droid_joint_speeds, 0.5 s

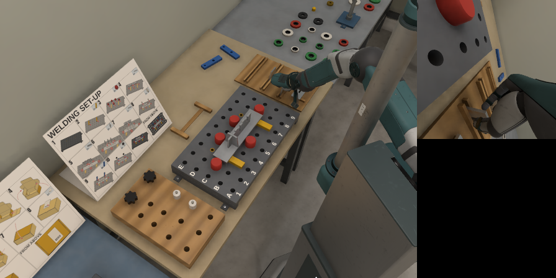R joints -89 69 77 -14 -47, 82 711 873, 44 32 -84, -58 82 0, 9, tips 15 30 124, 15 64 126, 6 43 74. Torso joints 759. Base. Camera -611 -246 2050, 21 56 -80, 93 -36 0

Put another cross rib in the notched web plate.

[0.00, 0.00, 0.00, 0.00, 0.00, 0.99, 0.000, 0.014, 0.000, 0.004, -0.022, 0.000, 0.000, 0.000, 0.000, 0.000, 0.000, 0.000, 0.000]
